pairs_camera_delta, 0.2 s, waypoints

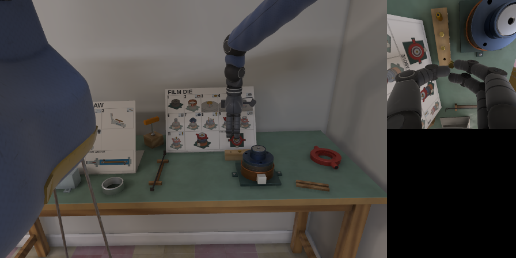R 165 26 1078, 4 91 41, -16 41 -90, 1, tips 0 -14 159, 15 13 161, -15 4 158. Base. Camera 1410, -4 -91 -41

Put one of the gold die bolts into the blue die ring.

position x=+16 y=-2 z=-48 rotation rx=-1.2 ry=-17.4 rz=-7.7 grip=-1 thumb thumb_x=+0 thumb_y=+5 thumb_z=-3 index index_x=+0 index_y=-8 index_z=-4 middle middle_x=+0 middle_y=+0 middle_z=+0 | base forward=+0 left=+0 turn_left=+0.0
